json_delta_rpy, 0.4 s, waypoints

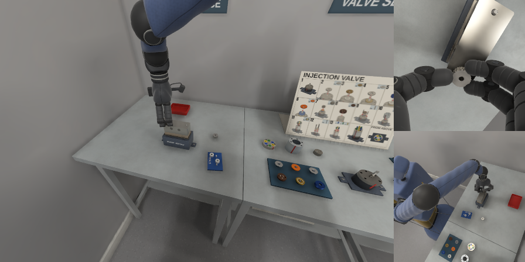R 625 157 116, 0 0 -100, -98 -18 0, 13, tips 0 -19 158, 15 16 159, -15 17 160. Base. Head 3 40. Camera 141 3 478, 76 4 -65, 5 -100 0

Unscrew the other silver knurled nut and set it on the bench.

{"arm": {"position": {"x": -1.2, "y": 1.7, "z": 1.1}, "rotation": {"roll": -0.1, "pitch": -0.4, "yaw": 47.4}, "grip": 0.00, "thumb": {"thumb_x": 0.0, "thumb_y": 10.0, "thumb_z": -5.0}, "index": {"index_x": 0.0, "index_y": -6.2, "index_z": -3.2}, "middle": {"middle_x": 0.0, "middle_y": -7.5, "middle_z": -4.0}}, "base": {"forward": -0.1, "left": 0.1, "turn_left": 0.0}, "head": {"pan": 0.1, "tilt": 0.0}}
